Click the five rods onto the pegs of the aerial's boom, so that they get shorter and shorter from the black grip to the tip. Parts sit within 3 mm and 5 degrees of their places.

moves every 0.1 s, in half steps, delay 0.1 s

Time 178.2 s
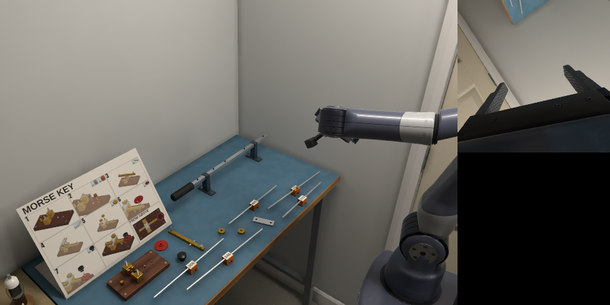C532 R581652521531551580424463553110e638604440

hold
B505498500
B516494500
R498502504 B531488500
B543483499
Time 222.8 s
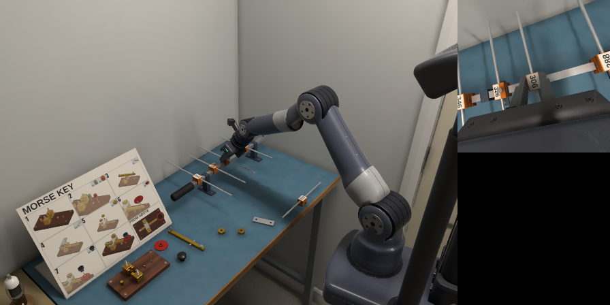C532 R491728594457582538566501575023e563631519

hold
R502510499
R502518499
R502528499
R502534499
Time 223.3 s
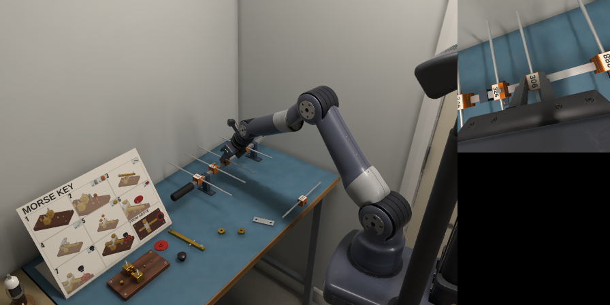C532 R491728594456581538566500575023e563632519

R502536499
hold
R502524499
R502514499
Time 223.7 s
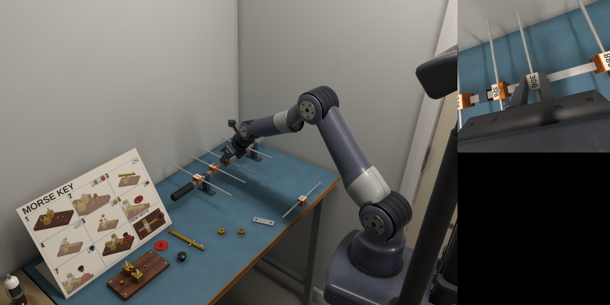C532 R491729594455580539566500575023e563632520

R502506499
R502500499
R502496499
R502494499
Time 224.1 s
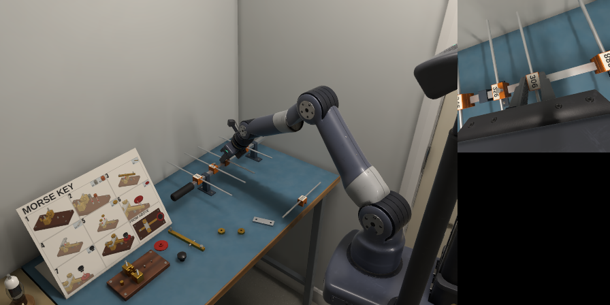C532 R491729594456581538566500575023e563632519

hold
hold
R502492499500500500513
hold
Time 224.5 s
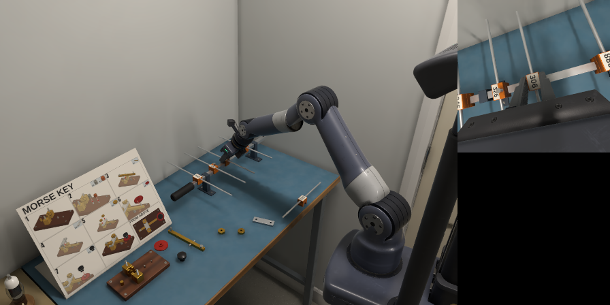C532 R491729594457582538566500575023e563632519

hold
hold
R503502500
hold
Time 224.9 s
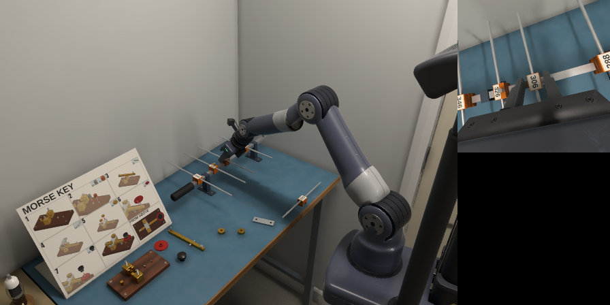C532 R491728594457582538566500575036e563631519

hold
hold
R503478498
R506454495500504500513
R525442483500516500500
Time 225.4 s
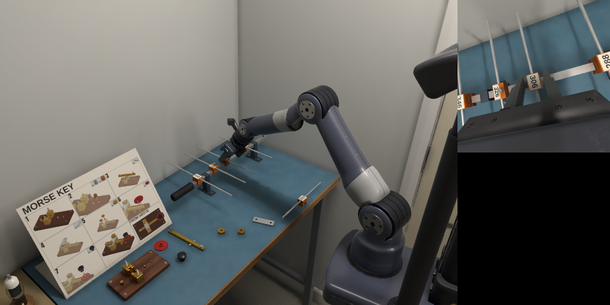C532 R491726594457582538566500575036e563631519

R547442469500528500500
R564452459500538500500
R573466454499546498500
R576476452499550498500
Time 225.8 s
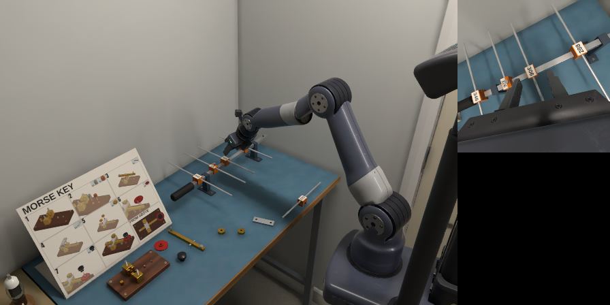C532 R500715588465582545579501561049e570621509

R578484451500550500500
R578490451500550500500
R580494449498550501500
R578500448498548501500
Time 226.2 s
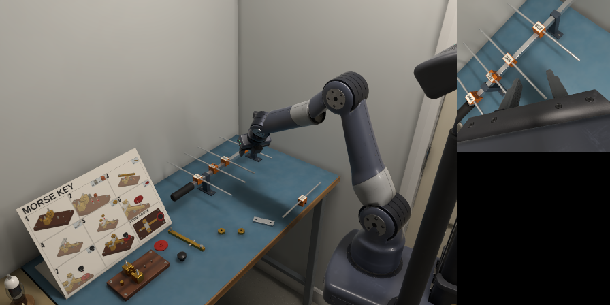C532 R517711577484582555596500528049e576613498

R578504448499548498500
R578508448499550498500
R577512446498550501500
R577516446498550501500
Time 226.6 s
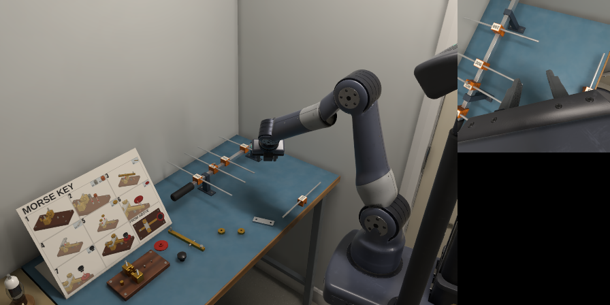C532 R534711565505583556600500491049e582609491

R577522446497548500500
R576532445497548500500
R573538447500546500500
R562548455500540500500
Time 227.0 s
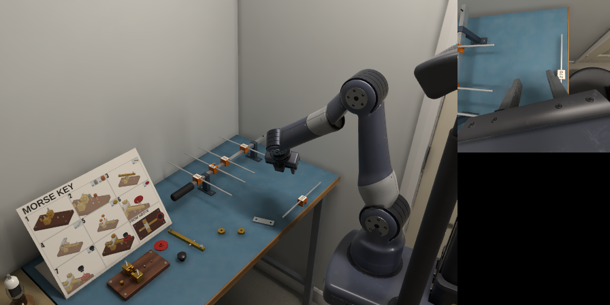C532 R550716553524583550590501456049e584608487

R548556464497532500500
R529550478497520500500
R513538490
R505522496500502500500
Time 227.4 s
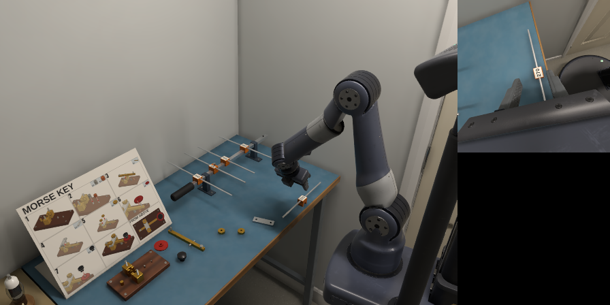C532 R561727545536583542577500436049e580609490

hold
hold
hold
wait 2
R500500503
